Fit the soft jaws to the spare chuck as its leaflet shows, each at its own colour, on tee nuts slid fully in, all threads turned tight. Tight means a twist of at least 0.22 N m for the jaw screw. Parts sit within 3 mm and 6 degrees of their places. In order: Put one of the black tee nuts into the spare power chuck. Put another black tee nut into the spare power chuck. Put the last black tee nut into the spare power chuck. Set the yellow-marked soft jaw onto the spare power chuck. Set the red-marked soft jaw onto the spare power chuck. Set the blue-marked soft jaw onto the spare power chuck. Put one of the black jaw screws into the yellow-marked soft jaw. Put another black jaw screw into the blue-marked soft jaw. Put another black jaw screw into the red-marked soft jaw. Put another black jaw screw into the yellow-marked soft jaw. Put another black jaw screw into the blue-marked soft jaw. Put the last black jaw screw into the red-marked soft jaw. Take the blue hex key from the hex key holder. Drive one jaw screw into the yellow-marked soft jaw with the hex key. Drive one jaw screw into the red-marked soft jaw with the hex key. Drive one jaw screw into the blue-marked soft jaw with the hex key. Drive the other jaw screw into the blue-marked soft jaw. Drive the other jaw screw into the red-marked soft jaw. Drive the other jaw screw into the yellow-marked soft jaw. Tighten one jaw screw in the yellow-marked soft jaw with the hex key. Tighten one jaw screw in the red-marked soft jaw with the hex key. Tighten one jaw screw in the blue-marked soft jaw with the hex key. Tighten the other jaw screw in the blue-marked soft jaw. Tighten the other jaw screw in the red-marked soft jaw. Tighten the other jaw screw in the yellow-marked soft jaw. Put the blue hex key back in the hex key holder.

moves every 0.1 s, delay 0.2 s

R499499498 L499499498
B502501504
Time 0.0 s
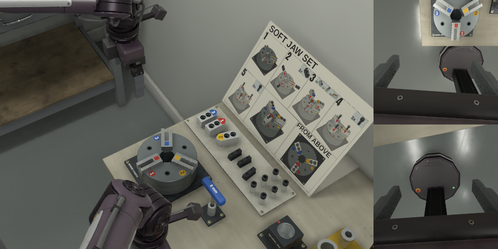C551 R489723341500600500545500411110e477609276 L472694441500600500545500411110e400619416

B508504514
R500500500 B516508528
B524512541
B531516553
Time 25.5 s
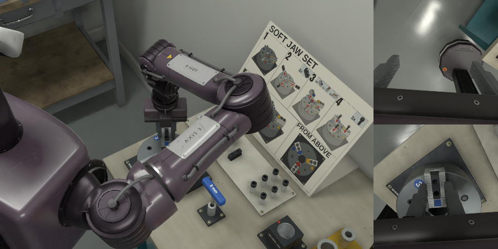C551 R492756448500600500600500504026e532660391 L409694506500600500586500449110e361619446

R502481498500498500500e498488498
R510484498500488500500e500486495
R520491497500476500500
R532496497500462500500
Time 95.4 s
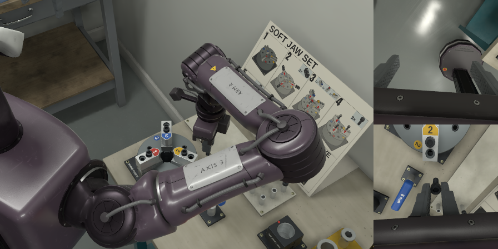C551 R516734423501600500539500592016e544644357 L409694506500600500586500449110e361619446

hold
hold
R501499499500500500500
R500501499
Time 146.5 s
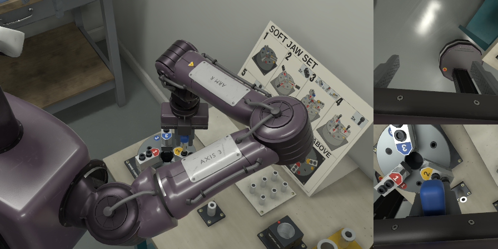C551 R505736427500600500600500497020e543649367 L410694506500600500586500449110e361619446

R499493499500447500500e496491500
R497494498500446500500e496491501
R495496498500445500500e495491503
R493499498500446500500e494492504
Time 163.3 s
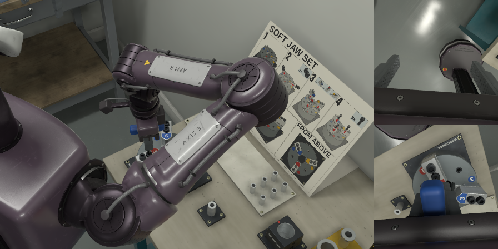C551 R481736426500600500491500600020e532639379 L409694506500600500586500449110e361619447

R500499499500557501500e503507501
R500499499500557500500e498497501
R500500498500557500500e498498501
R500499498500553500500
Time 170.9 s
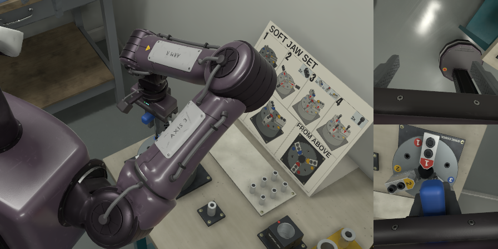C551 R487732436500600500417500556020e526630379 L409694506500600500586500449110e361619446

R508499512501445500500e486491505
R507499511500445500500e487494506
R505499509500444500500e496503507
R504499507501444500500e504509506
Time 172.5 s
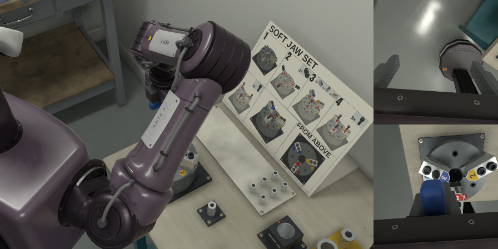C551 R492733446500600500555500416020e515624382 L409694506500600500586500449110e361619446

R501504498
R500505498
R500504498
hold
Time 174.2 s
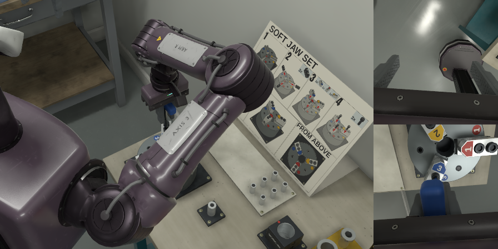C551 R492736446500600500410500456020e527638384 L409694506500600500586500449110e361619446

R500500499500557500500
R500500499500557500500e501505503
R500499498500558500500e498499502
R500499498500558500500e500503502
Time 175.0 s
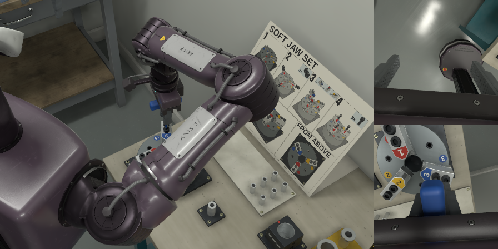C551 R492736446500600500475500597020e530643385 L409694506500600500586500449110e361619446

R500499499500558501500e498500502
R500499498500557500500e499501502
R500499498500557500500e498499502
R500500498500558501500e499501502
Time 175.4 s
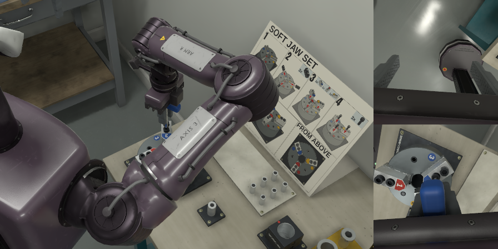C551 R492736446500600500560500580020e530643385 L409694506500600500586500449110e361619446

R500499498500553501500
R500496498500531501500
R501494499499505500500e501504502
R500494498500476500500e498498501
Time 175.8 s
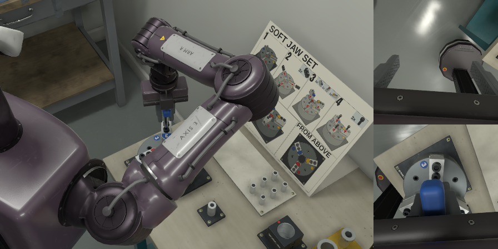C551 R492736446500600501600500508020e531644385 L409694506500600500586500449110e361619446

R499498498500453500500e496493500
R500499498500444500500
R500499499500443500500e493489500
R501499499501443500500
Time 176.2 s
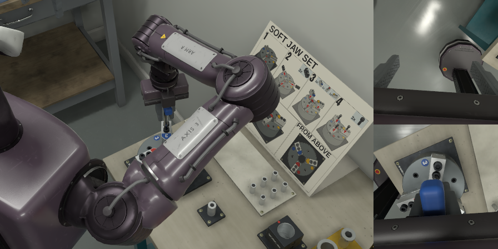C551 R492734446500600500593500536020e530643385 L409694506500600500586500449110e361619446

R501499499501444500500e492488500
R500499498501443500500
R500499498501443500500
R500499498500443499500e489487500
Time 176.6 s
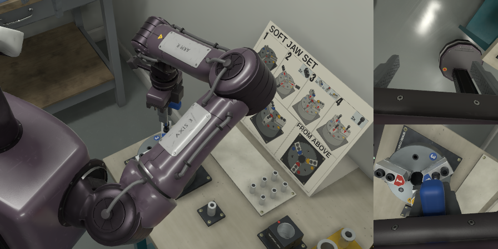C551 R492734446500600500532500595020e527638384 L409694506500600500586500449110e361619446

R500499498500443499500
R500499499501443500500e488487500
R501499499500443500500
R501499498500443500500e494496501
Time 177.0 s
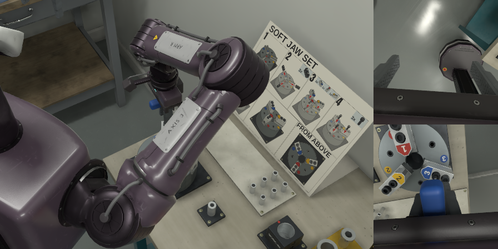C551 R492734446500600500447500585020e523632384 L409694506500600500586500449110e361619446

R501499498500443500500e499500501
R500499499500443500500e499500501
R500499499500443500500e499501502
R500499498500443500500
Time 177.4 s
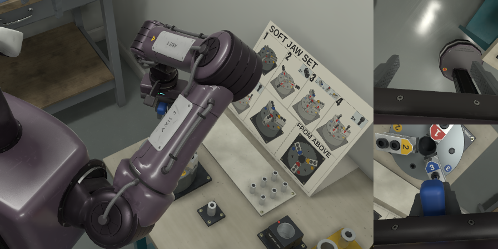C551 R492734446500600500401500513020e520629383 L409694506500600500586500449110e361619446

R500499498500443500500e500501501
R501499498500443500500
R501500499500443500500e501503502
R500499499500443500500e501503503
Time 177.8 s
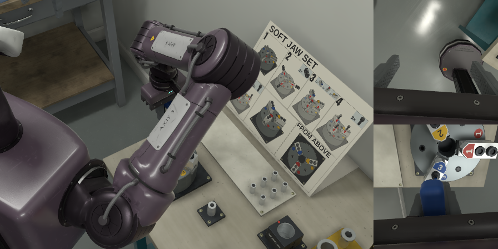C551 R492734446500600500427500432020e520628383 L409694506500600500586500449110e361619446

R501500499500443500500e501503503
R501499499500443500500
R500499498500447500500
R500502498500467500500
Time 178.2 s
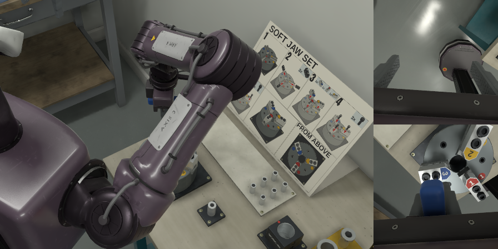C551 R492734446500600500506500400020e520629383 L409694506500600500586500449110e361619446

R500504498500489500500
R500503499
hold
hold
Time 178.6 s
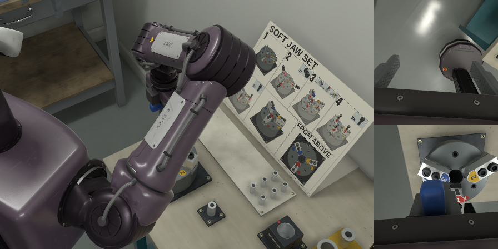C551 R492735446500600500554500416020e518627384 L409694506500600500586500449110e361619446

R500499498
R500499498501504500500
R500499498501524500500
R500500498500546500500
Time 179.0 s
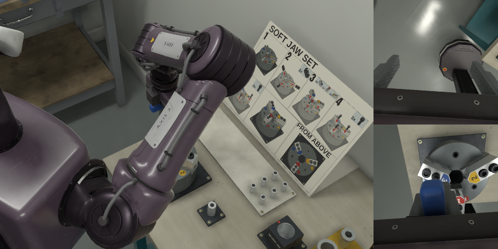C551 R492736446500600500554500416020e518627384 L409694506500600500586500449110e361619446

R501500498500555501500
R501500498500557501500
R500500498500558501500
R500499498500557500500
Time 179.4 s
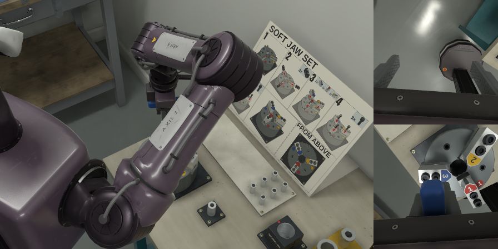C551 R492736446500600500498500400020e522631384 L409694506500600500586500449110e361619446

R500499498500557500500
R500500498500557500500
R500500498500557500500e506512503
R500500498500557500500
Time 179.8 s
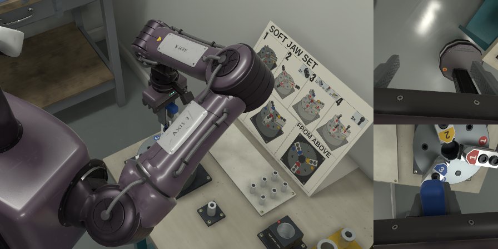C551 R492736446500600500422500438020e527638385 L409694506500600500586500449110e361619446

R500499498500558500500
R500499499500558501500e501505502
R500500499500557501500e498500502
R500500498500557500500e499502503
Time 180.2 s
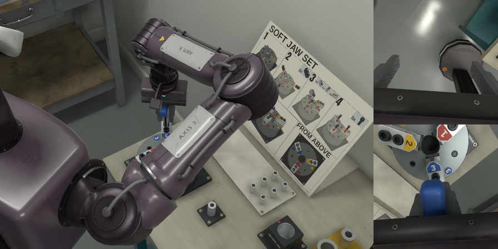C551 R492736446500600500402500521020e530643385 L409694506500600500586500449110e361619446

R500499498500557500500e499501502
R500499498500557500500
R500499499500558500500e498501503
R500500499500558500500e497499503
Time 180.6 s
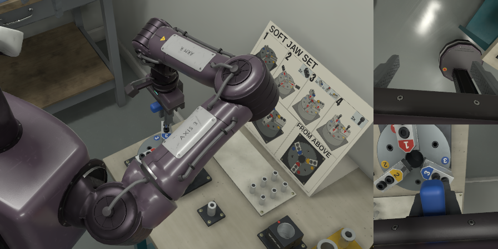C551 R492736446500600500454499589020e530643385 L409694506500600500586500449110e361619446

R500500498500557500500e497498502
R500499498500557501500e499502502
R500499498500558501500e499501502
R501499499500558501500e499502502
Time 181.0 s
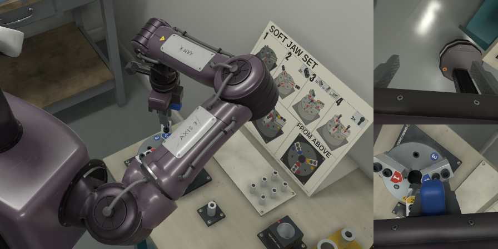C551 R492736446500600501540499592020e530643385 L409694506500600500586500449110e361619446

R500499498500558500500e498499502
R500499498500553500500e498500502
R500496498500531500500
R500494499500505501500
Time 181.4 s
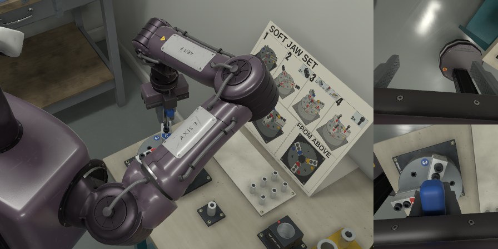C551 R492736446500600500596500526020e530643385 L409694506500600500586500449110e361619446

R500495499500475501500
R501497498500453500500e493489500
R500499498501445499500
R500499498501444499500
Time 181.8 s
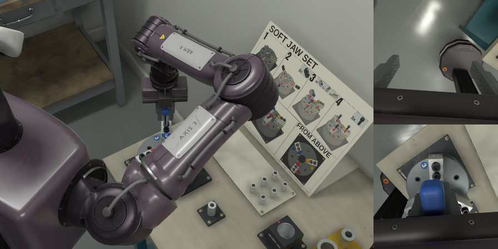C551 R492735446499600500599501516020e530642385 L409694506500600500586500449110e361619446

R500499498500443500500
R500499499500443500500
R501500499500444500500
R501499498500443500500e489487500
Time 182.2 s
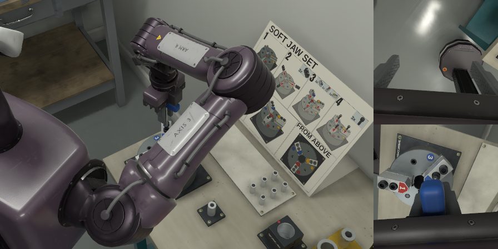C551 R492734446500600500551500586020e527637384 L409694506500600500586500449110e361619446

R500499498501443500500
R500498498501443500500
R500499498500443500500
R501499499500443500500e493494502
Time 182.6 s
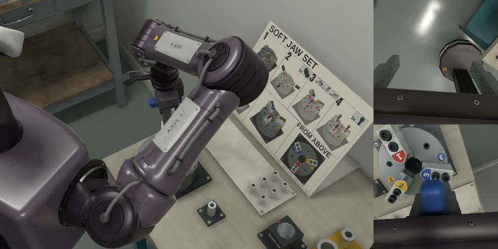C551 R492735446500600500467500594020e523632384 L409694506500600500586500449110e361619446

R501499499501443500500e497498502
R500499499501443500500e498500501
R501499498500443500500e500503502
R500499498500443500500e500502502
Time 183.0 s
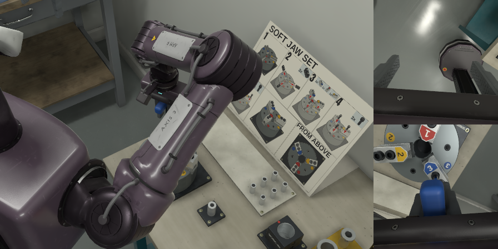C551 R492734446500600500406500534020e520629383 L409694506500600500586500449110e361619446

R500499498500443500500e499501502
R501499498501443500500e499501502
R501499499501443500500e498499502
R500499499500443500500e498501503
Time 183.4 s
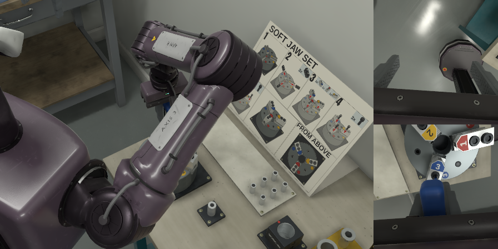C551 R492735446500600500414500450020e520629383 L409694506500600500586500449110e361619446

R500499498500443500500e500503503
R500500498500443500500e501503503
R501499499500443500500e498500503
R501500499500447500500
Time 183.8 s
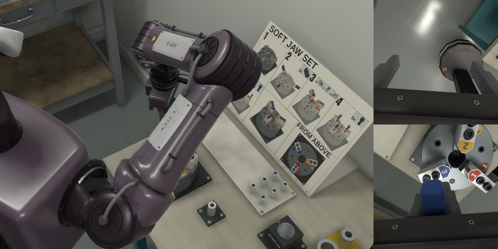C551 R492734446500600500484500401020e520629383 L409694506500600500586500449110e361619446

R500502499501467500500
R499504498
R500503498500499500500
hold
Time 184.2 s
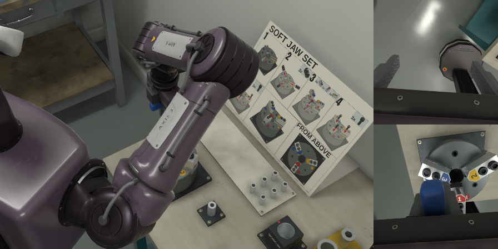C551 R492735446499600500553500415020e519627384 L409694506500600500586500449110e361619447

R501500498500500500500
hold
hold
R500499498500524500500
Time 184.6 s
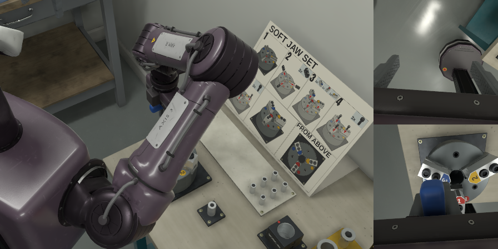C551 R492736446500600500554500416020e519628384 L409694506500600500586500449110e361619447

R500499498500549500500
R500499498500557500500
R500499499500557500500
R500499499500557500500
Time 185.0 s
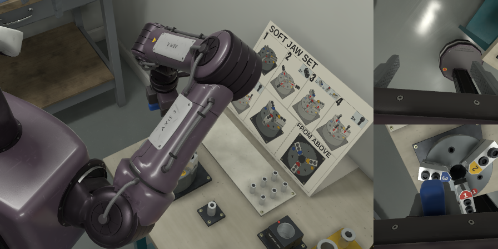C551 R492736446500600500520500402020e521630384 L409694506500600500586500449110e361619446

R500499498501557500500
R500499498501557500500e508512501
R500499498500557501500
R500499498500557501500
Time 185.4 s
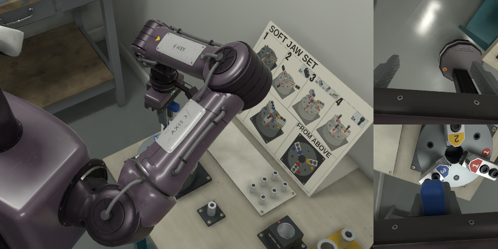C551 R492736446500600500437500422020e526637385 L409694506500600500586500449110e361619446

R500500498500557500500
R500500498500557500500e504511503
R500499498500558500500e499501502
R500499498500558500500
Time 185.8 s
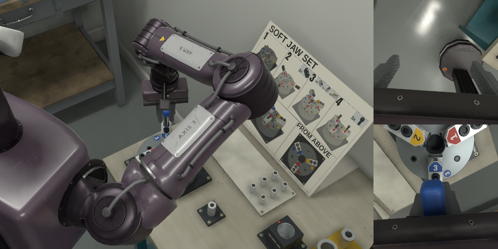C551 R492736446500600500400500499020e530643385 L409694506500600500586500449110e361619446

R500499499500557500500e499501502
R500500499500557500500e497499502
R500499498500557500500e499503503
R500499498500557500500e499501502
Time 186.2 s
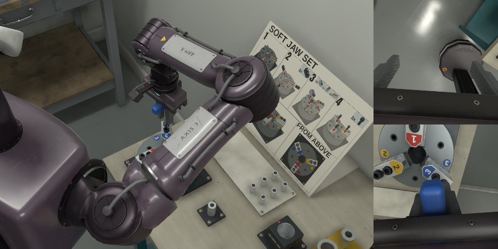C551 R492736446500600500436500577020e530644385 L409694506500600500586500449110e361619446

R500500499500558500500e498499502
R500499499500558500500e498499502
R500499499500557501500e500503502
R500499498500557501500e499500501
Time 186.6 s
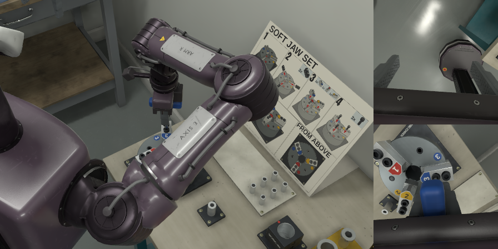C551 R492736446500600500519500598020e530644386 L409694506500600500586500449110e361619446

R501500498500557500500e500501501
R500499498500558500500e499501502
R500499498500553500500e500501501
R500496498500531500500
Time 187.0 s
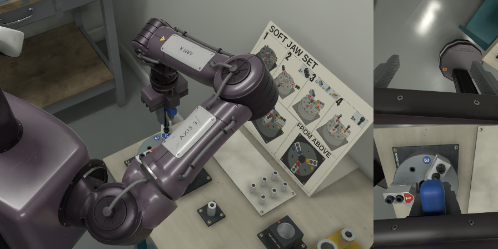C551 R492736446500600500588500547020e530644386 L409694506500600500586500449110e361619446

R500494499500505501500
R500495499500476501500
R500497498500453500500e493489500
R500499498501444499500
